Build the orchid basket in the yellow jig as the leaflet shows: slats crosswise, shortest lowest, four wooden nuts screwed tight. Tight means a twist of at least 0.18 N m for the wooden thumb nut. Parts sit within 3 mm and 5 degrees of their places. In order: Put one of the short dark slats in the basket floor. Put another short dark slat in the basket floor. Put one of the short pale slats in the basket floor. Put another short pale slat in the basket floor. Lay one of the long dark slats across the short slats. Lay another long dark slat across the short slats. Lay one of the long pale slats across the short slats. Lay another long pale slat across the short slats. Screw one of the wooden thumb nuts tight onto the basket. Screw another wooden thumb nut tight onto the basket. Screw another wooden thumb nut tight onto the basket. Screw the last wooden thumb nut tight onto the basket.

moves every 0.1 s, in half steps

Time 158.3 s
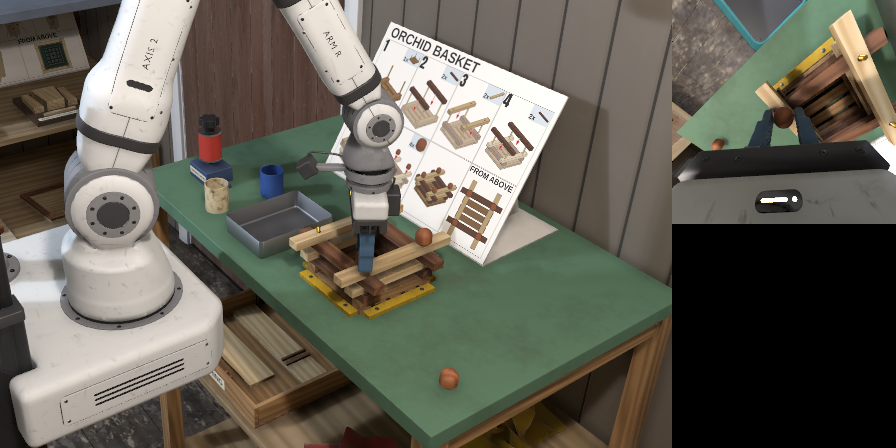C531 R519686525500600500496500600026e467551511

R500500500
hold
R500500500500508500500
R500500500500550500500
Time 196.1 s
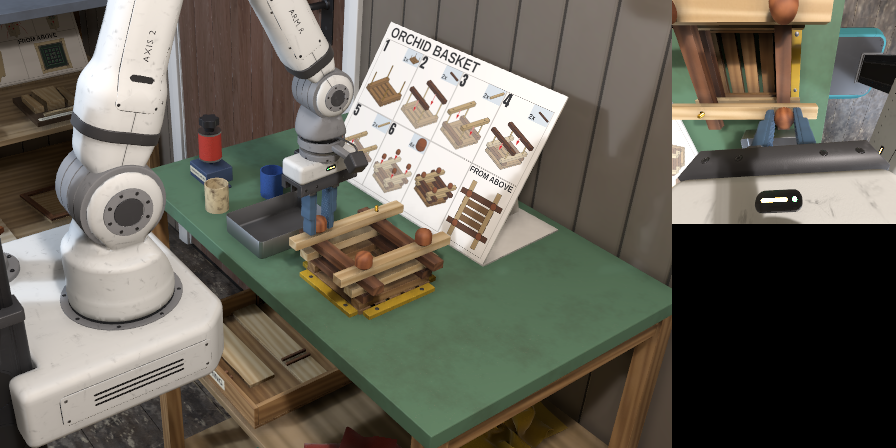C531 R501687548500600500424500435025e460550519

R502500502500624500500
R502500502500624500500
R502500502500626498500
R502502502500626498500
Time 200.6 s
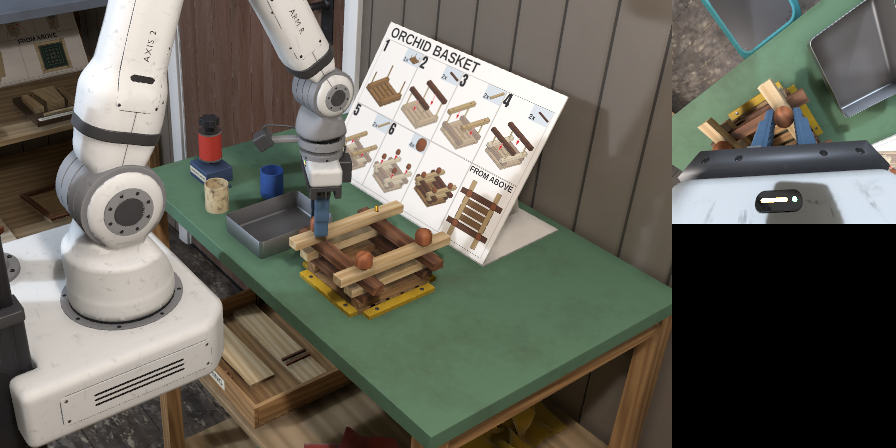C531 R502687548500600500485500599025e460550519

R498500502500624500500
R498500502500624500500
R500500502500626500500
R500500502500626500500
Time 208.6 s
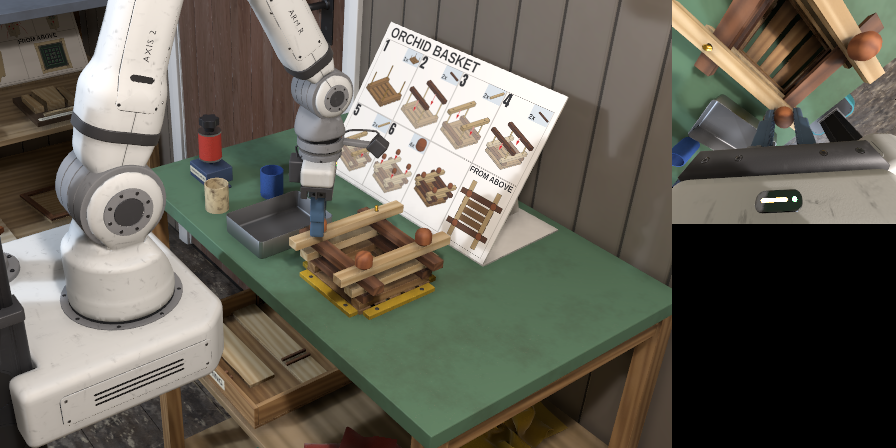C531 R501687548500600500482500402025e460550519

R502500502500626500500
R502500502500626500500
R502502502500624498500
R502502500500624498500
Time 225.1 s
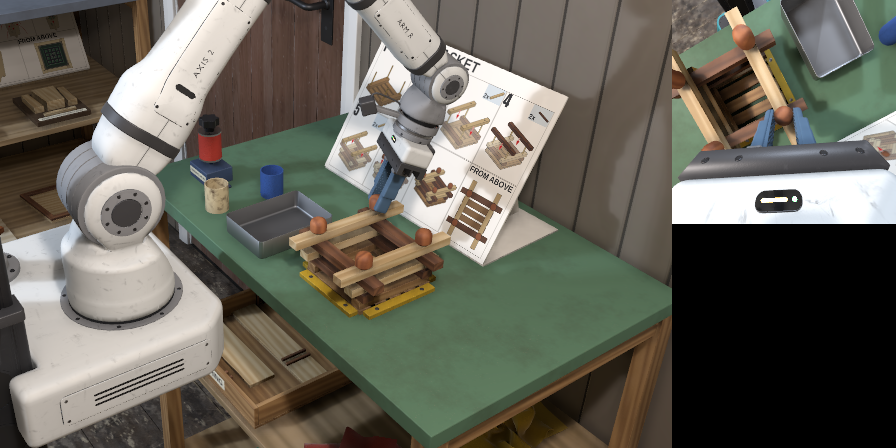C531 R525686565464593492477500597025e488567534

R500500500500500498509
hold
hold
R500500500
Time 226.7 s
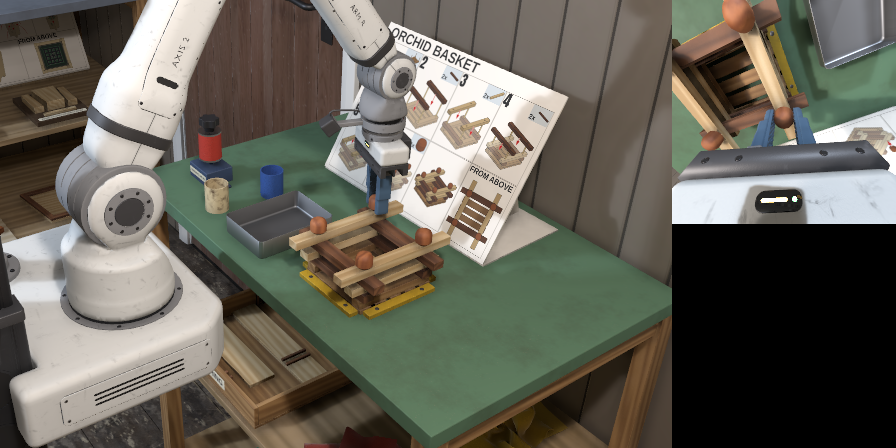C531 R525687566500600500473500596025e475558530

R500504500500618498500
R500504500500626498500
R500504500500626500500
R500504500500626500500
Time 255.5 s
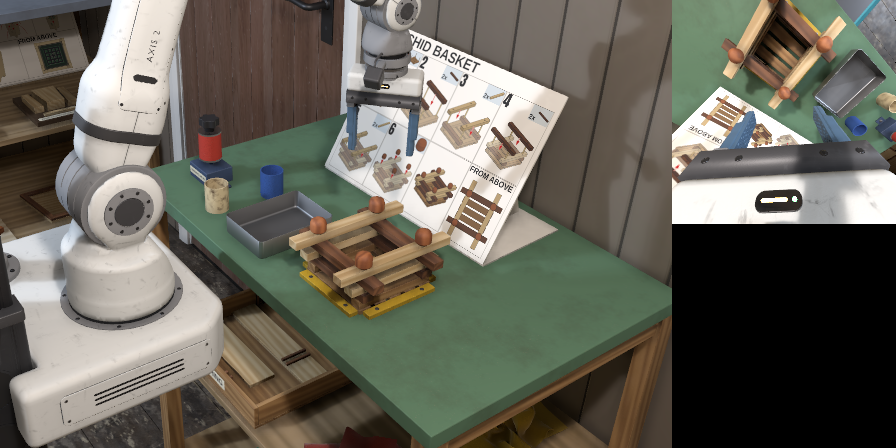C531 R525661566500600501402500518080e461551520

hold
hold
R500516498500486500493
R500532500500468500482
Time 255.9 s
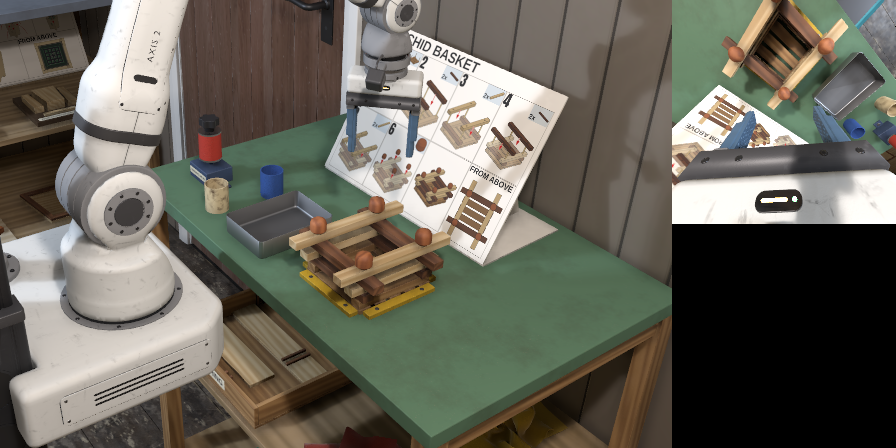C531 R525663565500600500401500511077e462551521

R500546500500454500500
R500552502500446500478
R500556500500442500500
R500558500500442500489
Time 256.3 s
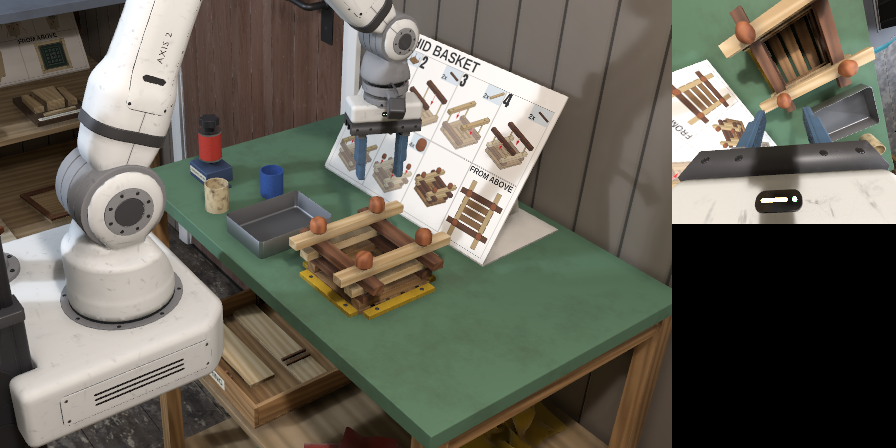C531 R525674566500600500404500473046e467553524

R500556500500450500500
R500556500500460500500
R500552500500478500500
R500542500500492500460
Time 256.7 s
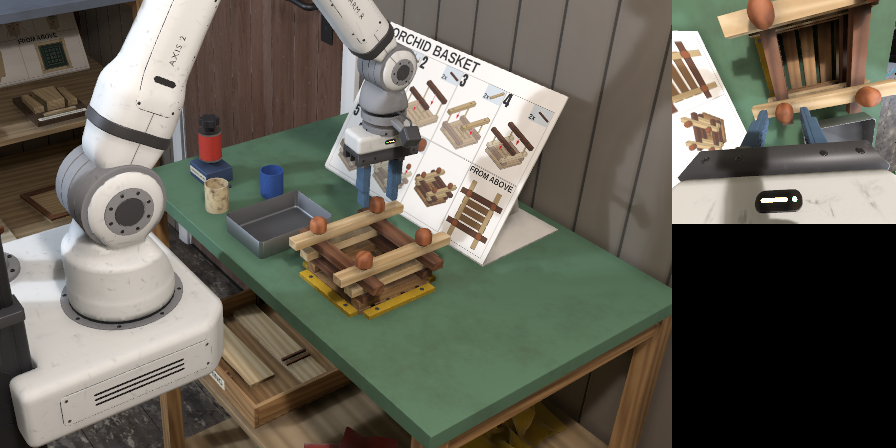C531 R525684566500600500413500451044e473557529

R500526500502500500460
R500514500500506500465
R502504500500538498500
R502504502500570498500
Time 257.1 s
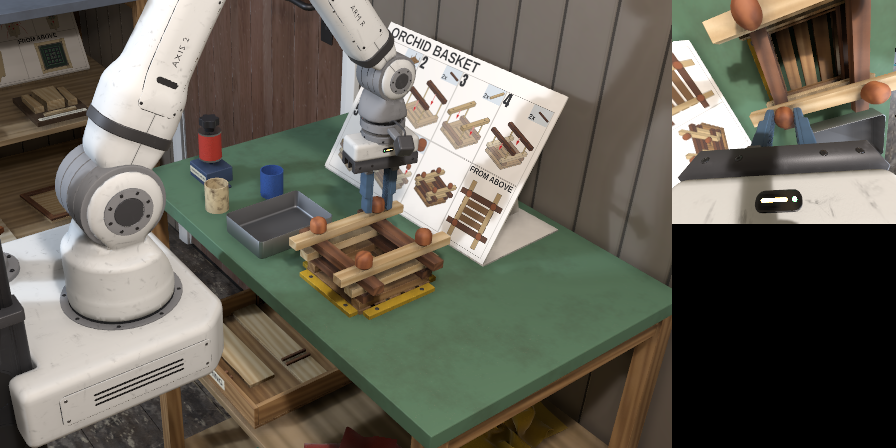C531 R525687565500600500406500466026e475558530

R500502502500588500500
R500502502500590500500
R502502500500582500500
R502500500500568498500
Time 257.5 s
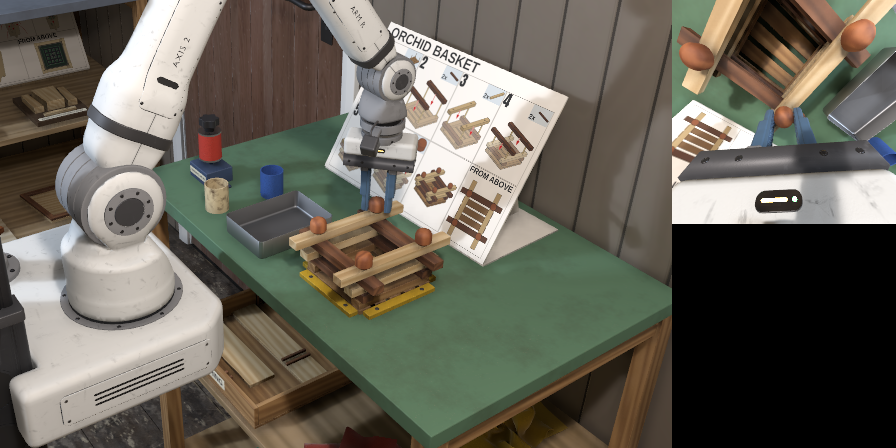C531 R525688566500600500403500524025e475558530

R500500500500554500500
R500500500500542500500
R500500500500526500500
hold
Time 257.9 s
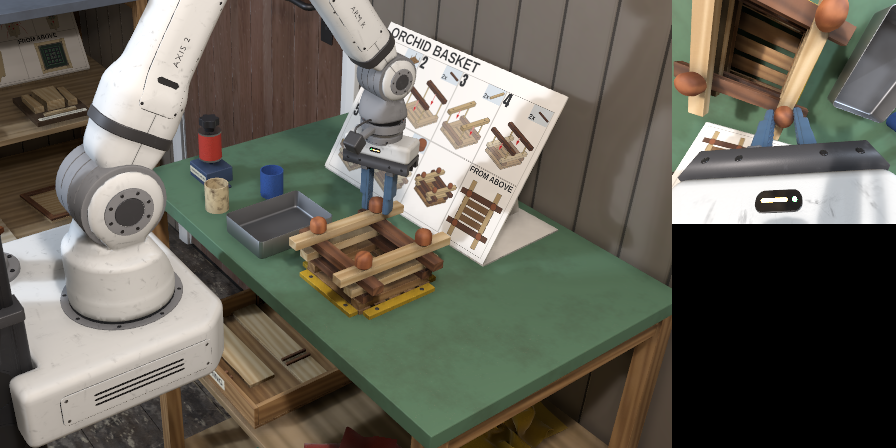C531 R525688566500600500411500546025e475558530

hold
R500500500500502500519
hold
hold
hold
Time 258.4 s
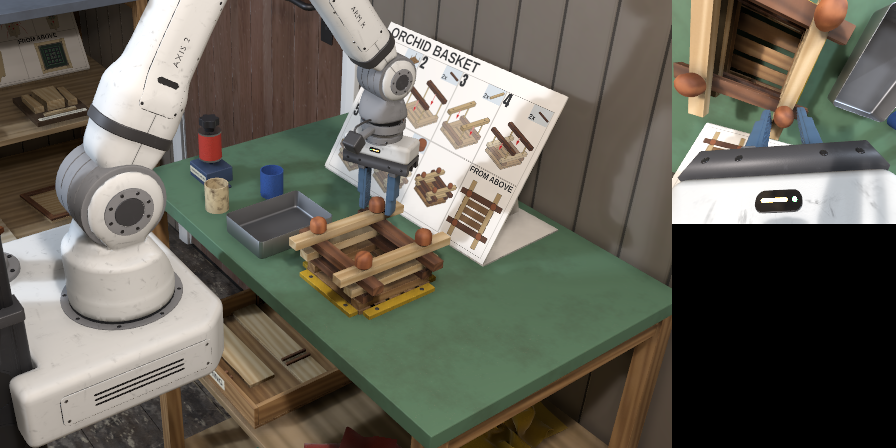C531 R525688566500600500412500547035e475558530

hold
hold
R500496500
R498478498
R498454498500500500512
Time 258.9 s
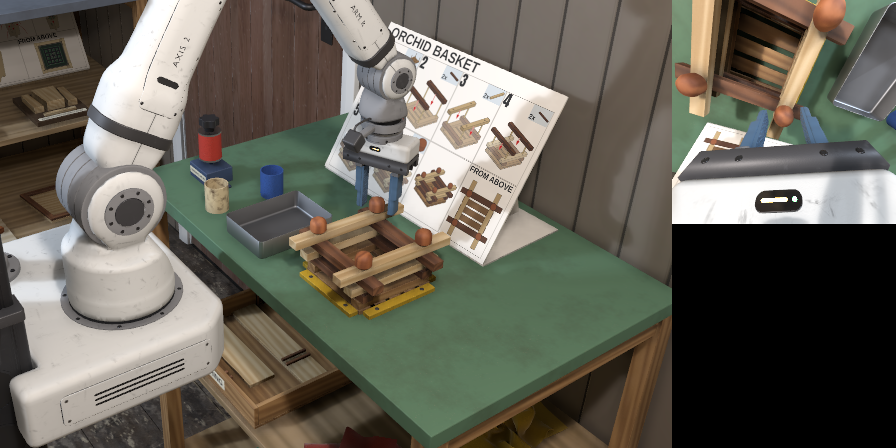C531 R525686566500600500412500547044e474558529

R500432500
R500422500500500500526
R500418500
R498422498500500500516
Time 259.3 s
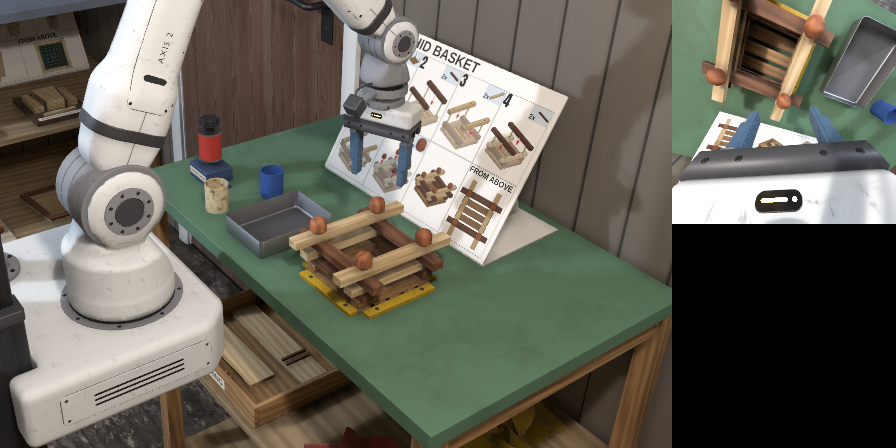C531 R525671566500600500412500547072e466553524

R500434500
R500452500
R502472500
R500490500
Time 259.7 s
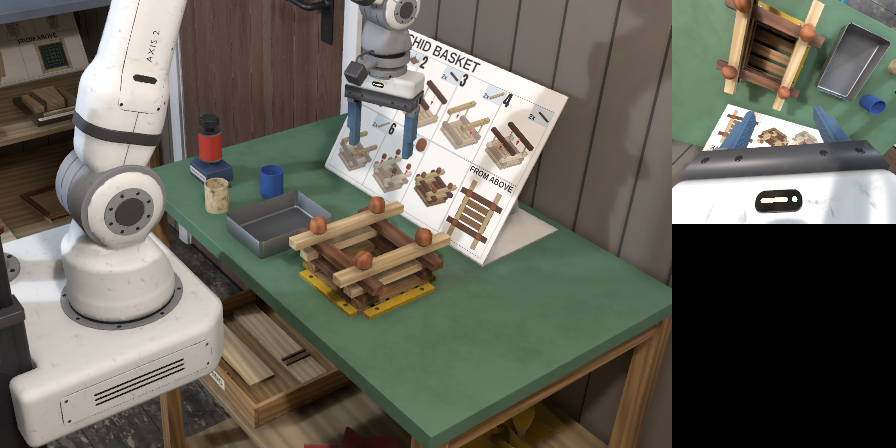C531 R525660566500600500412500547080e461551520

hold
hold
hold
hold
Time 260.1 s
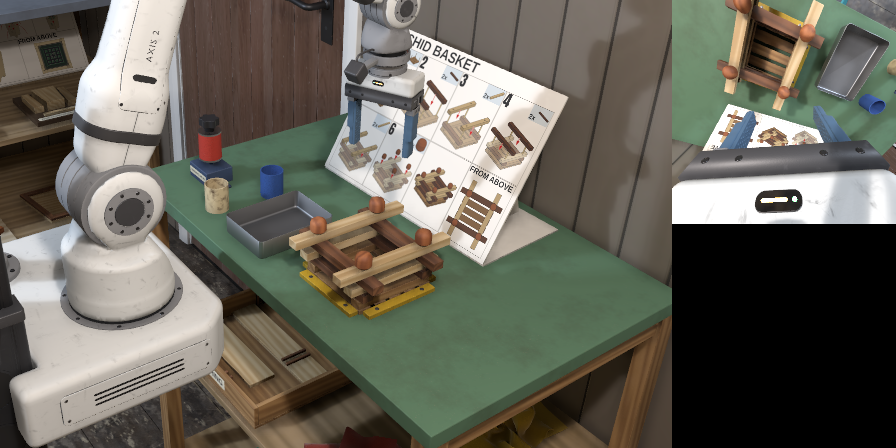C531 R525660566500600500412500547080e461551520

hold
hold
hold
hold
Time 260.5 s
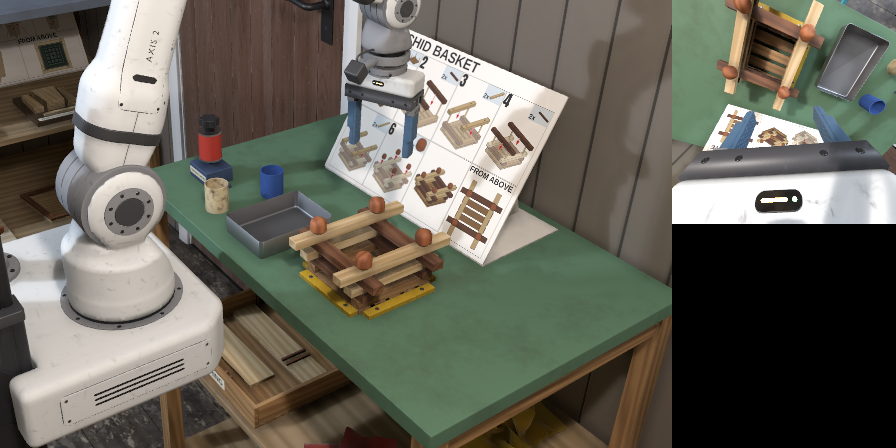C531 R525660566500600500412500547080e461551520

done
